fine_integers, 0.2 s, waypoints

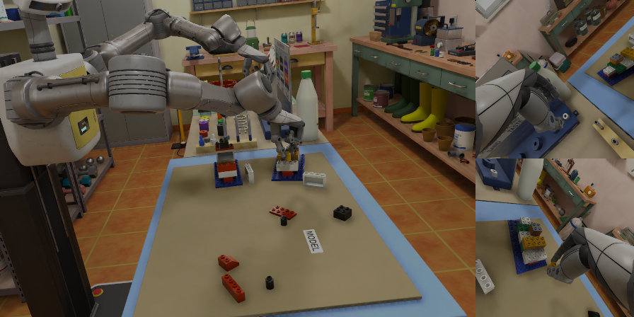R 720 -137 106, 0 0 -100, 85 53 0, 2, tips 17 38 134, 17 65 135, 7 49 68, -11 47 60. L 684 272 228, 0 0 -100, -98 21 0, 44, tips 14 -21 134, 26 -81 135, 7 -81 135, -11 -44 71. Base. Camera 575 -1170 520, 0 93 -37, 99 -4 -9
72010,-13743,10590,15220,27465,52,229,1657,3832,13371,1692,6471,13499,715,4892,6781,-1072,4669,6038,68360,27199,22782,19762,-24418,-4,4406,1368,-2061,13380,2560,-8086,13513,680,-8089,13477,-1064,-4380,7124,0,0,0

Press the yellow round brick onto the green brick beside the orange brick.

72009,-4287,11558,12777,28720,105,41,1730,5091,12923,1899,5203,13124,711,4892,6769,-1071,4676,6038,68373,27156,22825,19786,-24420,-28,4388,1373,-2014,13387,2585,-8146,13518,677,-8084,13481,-1067,-4410,7050,0,4,2
